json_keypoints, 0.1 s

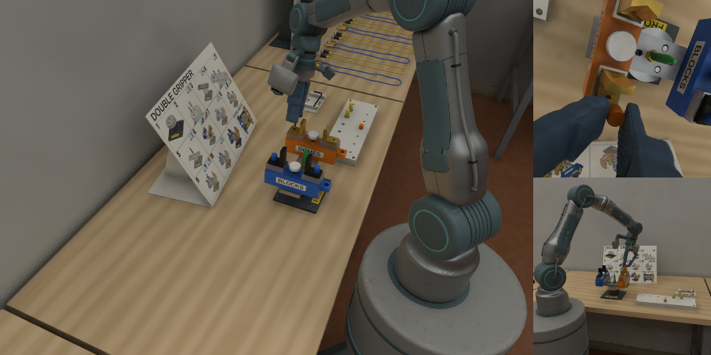R 501 -162 1051, -6 26 -96, -21 94 26, 14. Base. Camera 11 661 1695, 42 -61 -67, -81 -59 3
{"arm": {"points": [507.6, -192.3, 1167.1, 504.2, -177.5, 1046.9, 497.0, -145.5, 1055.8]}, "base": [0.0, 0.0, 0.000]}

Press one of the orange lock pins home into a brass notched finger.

{"arm": {"points": [509.0, -190.9, 1159.7, 504.4, -173.5, 1040.3, 498.4, -147.3, 1047.6]}, "base": [-0.1, -0.1, 0.000]}
